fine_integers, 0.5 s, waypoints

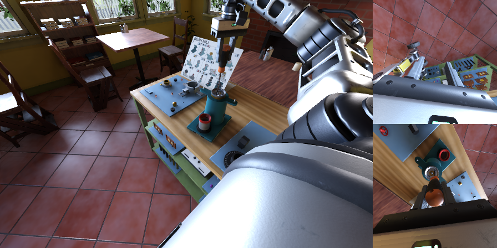R 405 -520 1136, 0 0 -100, 42 91 0, 33. L 359 240 1004, -1 0 -100, 87 -50 -1, 52. Base. Head -42 47. Camera 99 -53 1340, 51 -46 -73, -67 -74 0
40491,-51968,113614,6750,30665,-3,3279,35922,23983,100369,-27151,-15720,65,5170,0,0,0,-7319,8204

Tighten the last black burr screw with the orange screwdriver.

40322,-52150,113617,-11344,29287,-7,2057,35918,23986,100367,-27150,-15721,64,5170,5,0,0,-7313,8202
